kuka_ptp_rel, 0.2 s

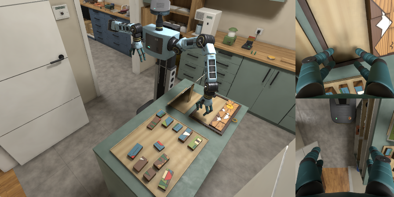R joints 111 14 -82 101 113 -98 1, 347 28 1170, 0 0 -100, 0 100 0, 112, tips 19 -66 131, 19 66 131, -19 66 131, -19 -66 131. L joints -22 127 -47 86 -21 41 24, 281 641 931, 0 0 -100, 29 96 0, 49, tips 19 32 131, 19 -33 131, -19 -33 131, -19 32 131. Torso joints 747. Base. Camera 1191 892 1787, -56 -49 -66, -67 74 2

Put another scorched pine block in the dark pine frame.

R: PTP_REL {A1 0.05, A2 0.08, A3 0.06, A4 0.21, A5 0.05, A6 0.01, A7 0.14}
L: PTP_REL {A1 0.22, A2 0.09, A3 -0.23, A4 0.20, A5 0.04, A6 -0.10, A7 -0.07}
L: GRIP(49.5)
SET_base({forward 19.5, left -4.0, turn_left 0.39})
